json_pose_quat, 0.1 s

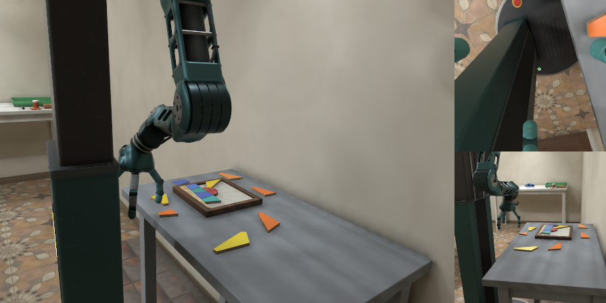R 19 144 864, -8 -1 -100, 67 -74 -5, 126, tips 0 -72 153, 62 36 152, -61 35 153. Base. Camera -176 -701 1230, 47 84 -25, 88 -48 4
{"arm": {"position": [0.019, 0.144, 0.864], "rotation": [0.012, -0.932, -0.359, 0.039], "gripper": 0.126, "thumb": [0.000, -0.072, 0.153], "index": [0.062, 0.036, 0.152], "middle": [-0.061, 0.035, 0.153]}, "base": [0.000, 0.000, 0.000]}

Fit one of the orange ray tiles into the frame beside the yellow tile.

{"arm": {"position": [0.029, 0.151, 0.868], "rotation": [0.019, -0.933, -0.360, 0.025], "gripper": 0.109, "thumb": [0.000, -0.067, 0.153], "index": [0.051, 0.030, 0.152], "middle": [-0.051, 0.029, 0.153]}}
